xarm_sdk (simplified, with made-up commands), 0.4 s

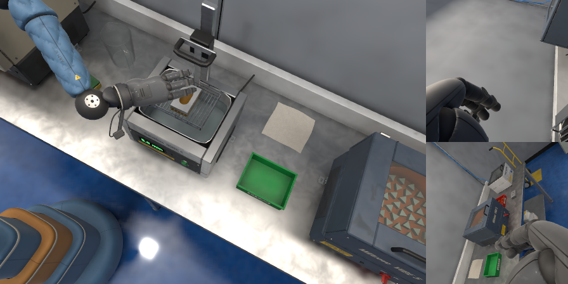R 461 -113 670, -22 95 -21, 93 13 -35, 96, tips 17 -13 122, 29 106 124, 6 107 125, -18 107 121. L 394 649 345, 12 76 -63, -78 -32 -54, 89, tips 17 6 124, 28 -99 125, 6 -100 125, -17 -100 121. Camera 629 304 969, -10 38 -92, 89 45 8
right.set_servo_cartesian([460.7, -112.5, 670.0, -120.5, -65.7, 41.0])
right.set_gripper_position(850)
right.move_thumb(16.8, -12.7, 121.9)
right.move_index(29.1, 105.9, 123.5)
right.move_middle(5.6, 107.0, 124.6)
right.move_ring(-18.0, 106.8, 121.1)
left.set_servo_cartesian([394.3, 649.0, 344.9, -139.8, 34.0, -42.7])
left.set_gripper_position(791)
left.move_thumb(16.9, 6.3, 123.9)
left.move_index(28.4, -99.5, 125.0)
left.move_middle(5.6, -99.7, 125.0)
left.move_ring(-17.4, -100.2, 121.2)

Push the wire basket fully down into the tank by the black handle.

right.set_servo_cartesian([460.5, -112.5, 670.1, -120.5, -65.8, 41.1])
left.set_servo_cartesian([393.9, 650.8, 371.6, -131.4, 20.6, -30.8])
left.move_thumb(17.1, 5.9, 123.9)
left.move_index(28.4, -99.4, 125.0)
left.move_middle(5.6, -100.0, 125.0)
left.move_ring(-17.4, -99.9, 121.1)
